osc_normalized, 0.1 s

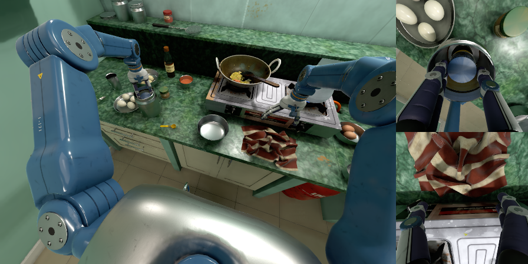R 659 -225 941, 0 0 -100, 0 100 0, 126, tips 0 -75 146, 12 74 147, -12 74 147. L 604 490 955, -3 4 -100, 64 -76 -5, 58, tips 0 39 156, 12 -36 158, -12 -36 158. Camera 146 22 1465, 51 18 -84, 32 -95 -1

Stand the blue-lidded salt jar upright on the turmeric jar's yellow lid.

[0.000, 0.000, 0.000, 0.000, 0.000, 0.000, -1.00, 0.000, 0.000, 0.000, 0.000, 0.000, 0.000, 0.000, 0.000, 0.000, -0.001, 0.006, 0.018, 0.000, 0.000, 0.000, 0.07, 0.000, 0.000, 0.000, 0.000, 0.000, 0.000, 0.000, 0.000, 0.000]
